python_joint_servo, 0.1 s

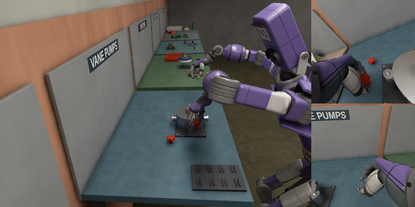R joints 128 79 -88 86 -70 53 -155, 573 -385 192, 11 57 -82, 98 -18 0, 14, tips 15 32 124, 23 61 125, 7 61 125, -10 41 66. L joints 141 23 -107 114 -104 100 -47, 490 73 111, 0 0 -100, -70 -71 0, 33, tips 15 -23 124, 24 -71 125, 6 -72 125, -10 -42 56. Torso joints 370. Base. Camera 326 1106 698, 31 -85 -42, -95 -31 -6
right.servo_j([2.240, 1.387, -1.538, 1.508, -1.229, 0.931, -2.714])
right.gripper.move(0.014)
right.move_thumb(0.015, 0.032, 0.124)
right.move_index(0.023, 0.061, 0.125)
right.move_middle(0.007, 0.061, 0.125)
right.move_ring(-0.010, 0.041, 0.066)
left.servo_j([2.453, 0.396, -1.871, 1.985, -1.809, 1.742, -0.818])
left.gripper.move(0.033)
left.move_thumb(0.015, -0.023, 0.124)
left.move_index(0.024, -0.071, 0.125)
left.move_middle(0.006, -0.072, 0.125)
left.move_ring(-0.010, -0.042, 0.056)
torso.move(0.370)
base.move(0.000, 0.000, 0.000)

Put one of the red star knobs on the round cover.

right.servo_j([2.240, 1.388, -1.538, 1.508, -1.227, 0.931, -2.715])
right.move_middle(0.007, 0.062, 0.125)
right.move_ring(-0.010, 0.041, 0.065)
left.servo_j([2.525, 0.260, -1.862, 1.774, -1.696, 1.746, -0.872])
left.gripper.move(0.019)
left.move_thumb(0.017, -0.043, 0.119)
left.move_index(0.023, -0.061, 0.123)
left.move_middle(0.006, -0.062, 0.122)
